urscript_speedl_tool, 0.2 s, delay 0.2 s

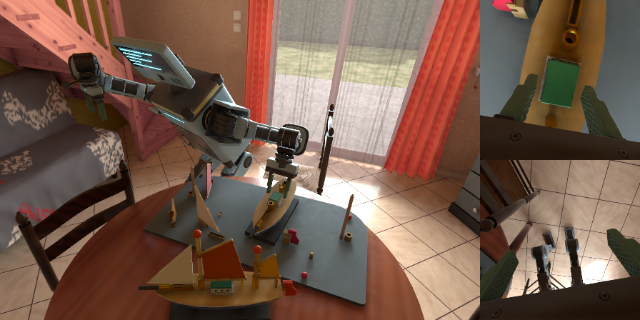R -595 457 1139, 0 100 0, -71 0 71, 110. L 148 651 862, -15 95 -28, -88 0 47, 55. Base. Camera 779, 1 51 86, 100 -1 0

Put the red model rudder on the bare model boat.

speedl(in_tool([0.000, 0.000, 0.000, 0.00, 0.00, 0.00]), a=5) # right
rq_move(0) # right
speedl(in_tool([-0.001, -0.002, -0.007, 0.00, 0.00, 0.00]), a=5) # left
rq_move(128) # left
set_base([0.000, 0.000, 0.00])
